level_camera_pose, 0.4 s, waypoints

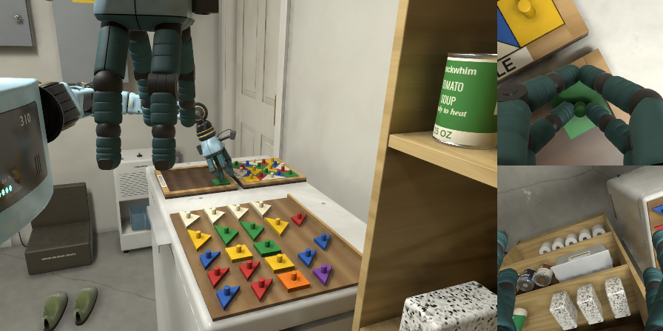R -77 74 307, 0 100 0, -3 0 100, 112, tips 19 -66 131, 19 66 131, -19 66 131, -19 -66 131. L -65 426 1148, 42 90 -6, -13 0 -99, 0, tips 19 6 130, 19 -7 130, -19 -12 131, -19 12 131. Base. Camera 473, 1 32 95, 100 -2 0
R481519327500600500497500600112t500500500i500500500m500500500r500500500 L484607537542590494487500401000t500500500i500500500m500500500r500500500 B500500500

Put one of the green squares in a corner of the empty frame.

L484608537542590494487500401000t500498499i500503499m500505498r500493498
